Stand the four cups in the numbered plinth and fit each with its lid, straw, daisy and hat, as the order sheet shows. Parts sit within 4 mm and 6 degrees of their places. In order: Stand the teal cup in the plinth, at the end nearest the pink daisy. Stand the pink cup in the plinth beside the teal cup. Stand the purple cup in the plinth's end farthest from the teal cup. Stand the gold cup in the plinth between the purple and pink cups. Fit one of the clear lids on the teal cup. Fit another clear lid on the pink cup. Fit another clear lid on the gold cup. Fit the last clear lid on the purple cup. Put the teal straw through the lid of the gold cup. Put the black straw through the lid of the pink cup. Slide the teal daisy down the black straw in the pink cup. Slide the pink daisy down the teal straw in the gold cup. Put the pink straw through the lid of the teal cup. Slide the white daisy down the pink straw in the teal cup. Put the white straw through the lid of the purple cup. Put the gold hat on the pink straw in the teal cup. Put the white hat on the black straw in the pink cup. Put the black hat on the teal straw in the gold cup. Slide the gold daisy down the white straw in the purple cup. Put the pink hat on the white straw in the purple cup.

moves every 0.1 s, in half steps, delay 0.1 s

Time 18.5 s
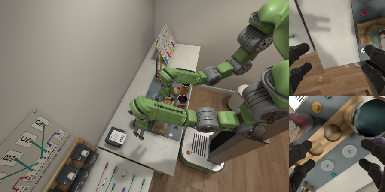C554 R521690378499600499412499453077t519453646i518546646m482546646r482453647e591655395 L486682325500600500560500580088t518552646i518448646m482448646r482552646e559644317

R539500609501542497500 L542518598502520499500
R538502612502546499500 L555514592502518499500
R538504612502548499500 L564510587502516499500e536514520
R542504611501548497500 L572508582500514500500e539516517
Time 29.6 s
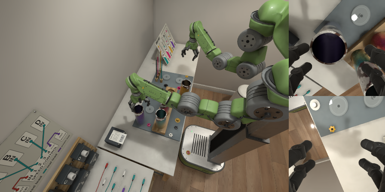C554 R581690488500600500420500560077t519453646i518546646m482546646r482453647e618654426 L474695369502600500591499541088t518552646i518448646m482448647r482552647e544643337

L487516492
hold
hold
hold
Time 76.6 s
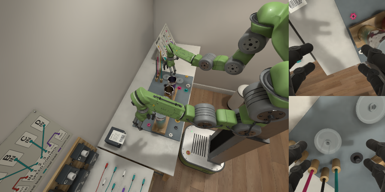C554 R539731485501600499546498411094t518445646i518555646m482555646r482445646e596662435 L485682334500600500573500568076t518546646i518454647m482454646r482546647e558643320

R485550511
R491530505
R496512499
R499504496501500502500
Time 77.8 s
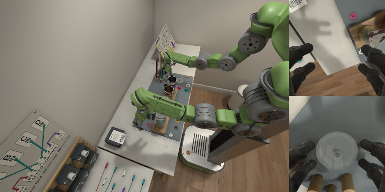C554 R535746487500600499546499411066t518459646i518541646m482541646r482459646e591663439 L485682334500600500573500568076t518546646i518454647m482454646r482546647e558643320

Rt500504500i500500501m500495500r500500501
Rt500504500m500501500
R502500499t500500501i500499500m500499500r500501500
Rt500506499i500489498m500490499r500512498
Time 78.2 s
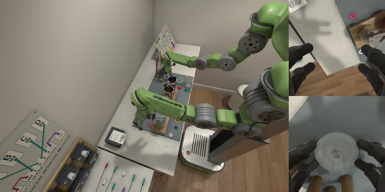C554 R535747487500600500546500411063t518461646i518540647m482539646r482460647e591663439 L485682334500600500573500568076t518546646i518454647m482454646r482546647e558643320

Rt500513498i500479496m500479496r500521496
Rt500519496i500473494m500472494r500527494
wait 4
R501498497
hold
hold
hold
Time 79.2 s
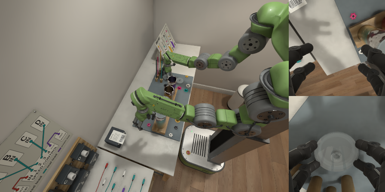C554 R535747487500600500546500411059t519462646i518537646m482536646r482463646e592663439 L485682334500600500573500568076t518546646i518454647m482454646r482546647e558643320

R501490497500498500500
R503480495
R506466487501494502500
R514454477500490500500
R520434464500488500500
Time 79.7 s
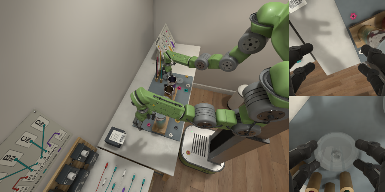C554 R536742485499600500549500413058t519462646i518537646m482536646r482463646e595664435 L485682335500600500573500568076t518546646i518454647m482454646r482546647e558643320

R523420455500488500500
R525412448499488498500
R523406446499488498500
R521404447497486499500
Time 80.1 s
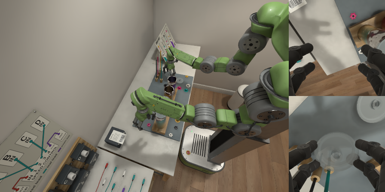C554 R540726476499600501556501417058t519462646i518537646m482536646r482463646e602663427 L485682334500600500573500568076t518546646i518454647m482454646r482546647e558643320

R519406448497486499500
R513404450497486499500
R506404448499484496500
R492406444499482496500
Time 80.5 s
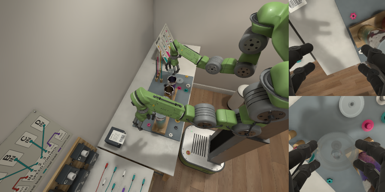C554 R543706466499600501564501423058t519462646i518537646m482536646r482463646e607656421 L485682334500600500573500568076t518546646i518454647m482454646r482546647e558643320

R480412439497480499500
R469426428497480499500
R461442418497480499500
R462464407499484498500
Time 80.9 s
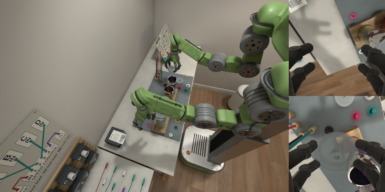C554 R540690454499600501573501432058t519462646i518537646m482536646r482463646e605649419 L485682334500600500573500568076t518546646i518454647m482454646r482546647e558643320

R466482400499488498500
R472496393497490499500
R478506394498492501500
R483514394
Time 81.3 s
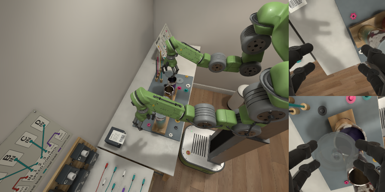C554 R532686434500600501579500439058t519462646i518537646m482536646r482463646e602646413 L485682334500600500573500568076t518546646i518454647m482454646r482546647e558643320

R486518397498496501500
R490520411
R493518427498498501500
R496512449
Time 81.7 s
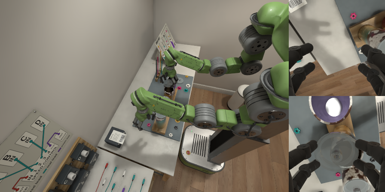C554 R528689413500600501581500441058t519462646i518537646m482536646r482463646e602650407 L485682334500600500573500568076t518546646i518454647m482454646r482546647e558643320

R500506468
R502502487
hold
hold
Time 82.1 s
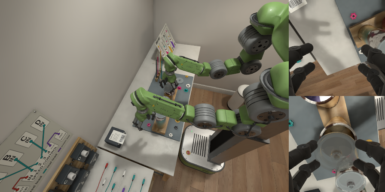C554 R528691405500600500581500442058t519462646i518537646m482536646r482463646e601652405 L485682334500600500573500568076t518546646i518454647m482454646r482546647e558643320

hold
hold
Ri501475495m501474494r501526495
R503500501
Ri501475495m501474494r501526495
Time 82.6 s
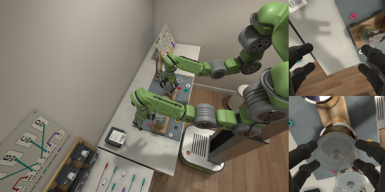C554 R528691405500600500581500442058t519462646i518537646m482536646r482463646e601652405 L485682334500600500573500568076t518546646i518454647m482454646r482546647e558643320

Ri501476495m501475494r501526494
Ri501476495m501475494r501526494
Ri501475495m501475494r501526494
R504500501i501475495m501474494r501526494
R510502505i501475495m501474494r501526494
R513504508i501475495m501475494r501526494
R513506508i501475495m501475494r501526494
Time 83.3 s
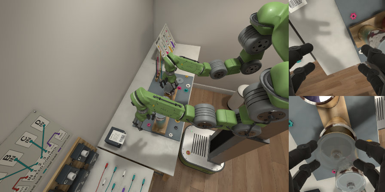C554 R528692406500600500581500442058t519462646i518537646m482536646r482463647e603653405 L485682334500600500573500568076t518546646i518454647m482454646r482546647e558643320

R511510507i501475495m501475494r501526494
R508520504i501475495m501474494r501526494
R504524501i501475495m501474494r501526494
R502526499i501475494m501475493r501526494
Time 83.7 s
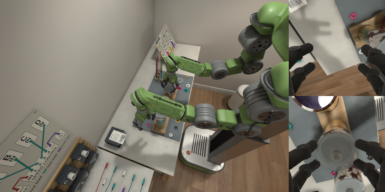C554 R530695407500600500581500442058t519462646i518537647m482536646r482463647e604655405 L485682334500600500573500568076t518546646i518454647m482454646r482546647e558643320

R502524499i502475494m501475494r502526494
R504526501i502475494m502475494r502525494
R504532501
R503534501
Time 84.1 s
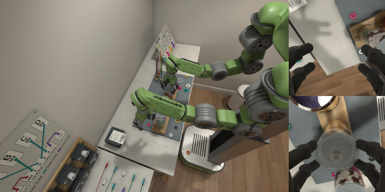C554 R530697407499600500581501442058t519463646i518537646m482536646r482463646e604656406 L485682334500600500573500568076t518546646i518454647m482454646r482546647e558643320

R503534501
R504534501
R504532501
R504522501
R504510501
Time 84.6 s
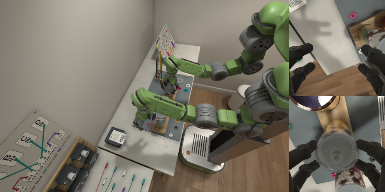C554 R529697407498600500581501442058t519463646i518537645m482536645r482463646e604657406 L486682334499600500573500568076t518546646i518454647m482454646r482546647e557643320

R504502501
R504498501
R504496501
hold
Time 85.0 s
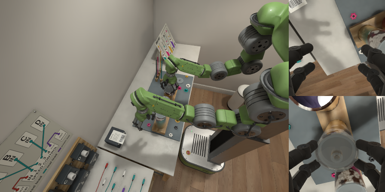C554 R529697407500600500581500442058t519463646i518537646m482536646r482463646e604656406 L485682334500600500573500568076t518546646i518454647m482454646r482546647e557643320

hold
hold
hold
hold
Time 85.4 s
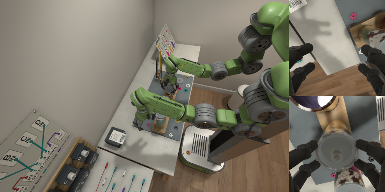C554 R530697407500600500581500442058t519463646i518537646m482536646r482463646e604656405 L485682334500600500573500568076t518546646i518454647m482454646r482546647e558643320

Rt500508499i500487498m500487498r500513498
Rt500499500i500499500m500499500r500501500
Ri500501500m500501500r500499500
Rt500499500i500501500m500501500r500499500
Rt500499500i500502500m500502500r500499500
Rt500498500i500502500m500502500r500498500
Rt500491500i500509500m500509500r500491500
Rt499486500i500514500m500514500r500485500
Rt499487500i500513500m500514500r500486500
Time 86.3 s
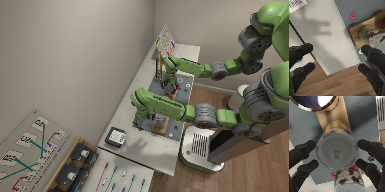C554 R530697407500600500581500442068t519458646i518542646m482541646r482458646e604656405 L485682334500600500573500568076t518546646i518454647m482454646r482546647e558643320

Rm500509500r500492500
hold
hold
hold
hold
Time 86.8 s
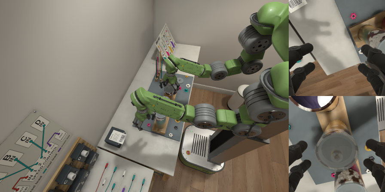C554 R530697407500600500581500442094t518445646i518555646m482555646r482445646e604656406 L485682334500600500573500568076t518546646i518454647m482454646r482546647e558643320

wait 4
R504496501
hold
R502492499
R502484499
R504474507500498500500
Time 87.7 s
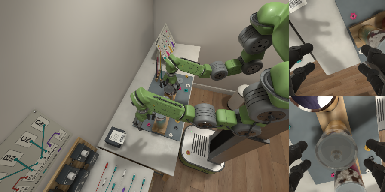C554 R530695407500600500581500442094t518445646i518555646m482555646r482445646e604655406 L485682334500600500573500568076t518546646i518454647m482454646r482546647e558643320

R508464518501494502500
R515464539501488502500
R525474565499486503500
R534488586499484503500
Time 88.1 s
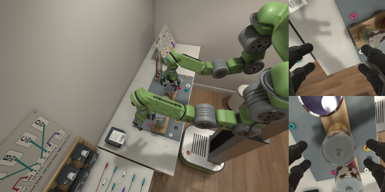C554 R532689413499600500585501447094t518445646i518555646m482555646r482445646e606650408 L485682334500600500573500568076t518546646i518454647m482454646r482546647e558643320

R538500597501484504500
R539508601501484504500
R539514601503482501500
R540524598502482499500
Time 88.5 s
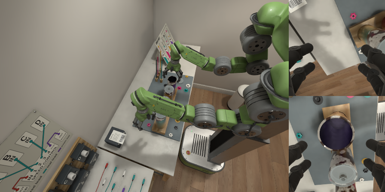C554 R538689430496600499589503455094t518445646i518555646m482555646r482445646e611650411 L485682334500600500573500568076t518546646i518454647m482454646r482546647e558643320

R543536593502482499500
R544548585502482499500
R543560576503480497500
R544572564503482497500
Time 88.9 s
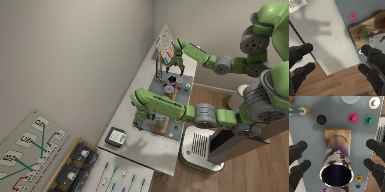C554 R546696450497600499595503468094t518445646i518555646m482555646r482445646e614653414 L485682334500600500573500568076t518546646i518454647m482454646r482546647e557643320

R542584554503484497500
R542588545503488497500
R542590539502490499500
R540592533502494499500
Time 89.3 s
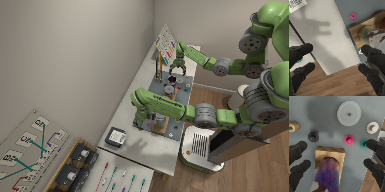C554 R556715464500600499598500480094t518445646i518555646m482555646r482445646e617661416 L485682334500600500573500568076t518546646i518454647m482454646r482546647e558643320

R541594531502494499500
R539586530
R533574525503496501500
R524556517
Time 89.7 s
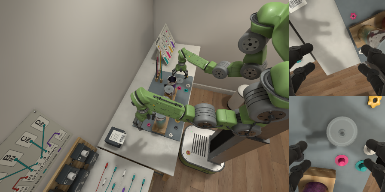C554 R563732470500600499599500484094t518445646i518555646m482555646r482445646e619666416 L485682334500600500573500568076t518546646i518454647m482454646r482546647e558643320

R516536510
R509518503
R504506501
hold
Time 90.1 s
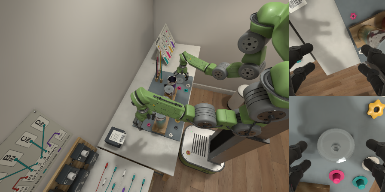C554 R567741472500600500599500485094t518445646i518555646m482555646r482445646e619669417 L485682334500600500573500568076t518546646i518454647m482454646r482546647e558643320

hold
hold
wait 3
R500516500t500508500i500494500m500493500r500506500
R499532503t500514500i500488500m500488500r500512500
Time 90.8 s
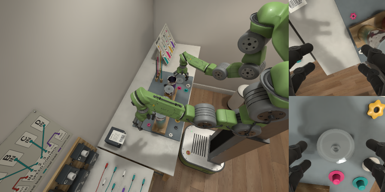C554 R567741472500600500599500485094t518445646i518555646m482555646r482445646e620669416 L485682334500600500573500568076t518546646i518454647m482454646r482546647e557643320

R499530503t500513500i500487500m500487500r500513500
R501518502500500500500i500487500m500487500r500512500
R502508499i500488500m500488500r500512500
Rt500502500i500495500m500495500r500505500
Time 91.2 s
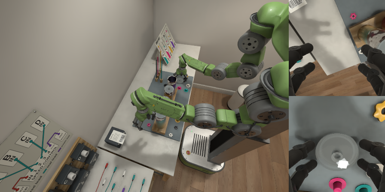C554 R566747473500600500599500485067t518459646i518542646m482542646r482458646e618670418 L485682334500600500573500568076t518546646i518454647m482454646r482546647e557643320

Rt500504500i500501500m500501500r500499500
Rt500505500i500501500m500501500
Rt500500501i500499500m500499500r500501500
Rt500505500i500488499m500488499r500511499
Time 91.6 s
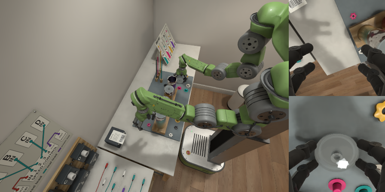C554 R566747473500600500599500485063t518462647i518540646m482540646r482459647e618670418 L485682334500600500573500568076t518546646i518454647m482454646r482546647e557643320

Rt500512498i500477496m500478496r500521497
Rt500518496i500472494m500472494r500528494
Rt500518496
Ri500475494m500475494
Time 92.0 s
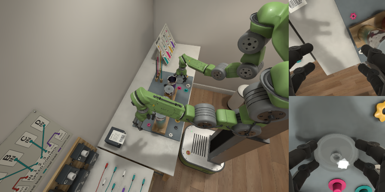C554 R566747473500600500599500485058t519463647i518536646m482536646r482461646e618670418 L485682334500600500573500568076t518546646i518454647m482454646r482546647e557643320

R501496497
R499488498
R497478499
R490460495500498500500
R479442488
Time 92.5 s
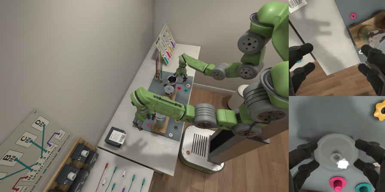C554 R566745473500600500599500485058t519463646i518536646m482536646r482461646e619670417 L485682334500600500573500568076t518546646i518454647m482454646r482546647e558643320

R467422483500496500500
R459408477500492500500
R456400474499490498500
R456398474499488498500
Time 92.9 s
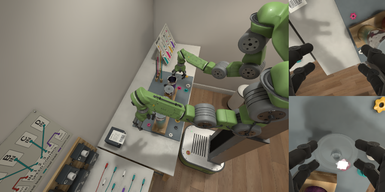C554 R560730470500600500599500489058t519463646i518536646m482536646r482461646e617666417 L485682334500600500573500568076t518546646i518454647m482454646r482546647e558643320

R459396471498484501500e473470509 Le498498501
R464396465498480501500
R462398462497476499500
R461402458499472498500
